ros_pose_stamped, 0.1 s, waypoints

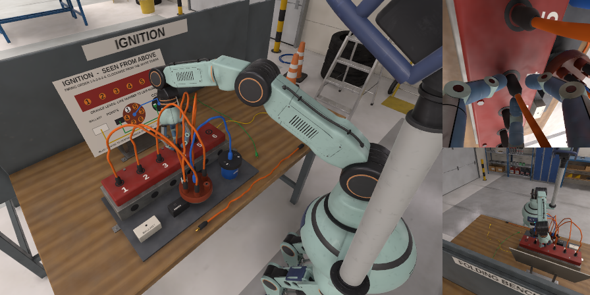R 573 130 978, -30 20 -93, -77 52 36, 28, tips 0 -22 146, 18 11 146, -19 11 146. Base. Camera 32 579 1621, 43 -58 -69, -80 -60 1
pose: {position: {x: 0.5729, y: 0.1297, z: 0.9780}, orientation: {x: 0.462, y: -0.868, z: -0.162, w: 0.084}}
gripper: {position: 0.0276}
thumb: {thumb_x: 0.0000, thumb_y: -0.0219, thumb_z: 0.1461}
index: {index_x: 0.0184, index_y: 0.0109, index_z: 0.1460}
middle: {middle_x: -0.0192, middle_y: 0.0111, middle_z: 0.1465}
base: {forward: 0.0000, left: 0.0000, turn_left: 0.000}

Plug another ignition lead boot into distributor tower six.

pose: {position: {x: 0.5769, y: 0.1277, z: 0.9840}, orientation: {x: 0.465, y: -0.866, z: -0.163, w: 0.083}}
gripper: {position: 0.0284}
thumb: {thumb_x: 0.0000, thumb_y: -0.0212, thumb_z: 0.1461}
index: {index_x: 0.0187, index_y: 0.0112, index_z: 0.1460}
middle: {middle_x: -0.0193, middle_y: 0.0109, middle_z: 0.1464}
base: {forward: -0.0002, left: -0.0002, turn_left: 0.000}
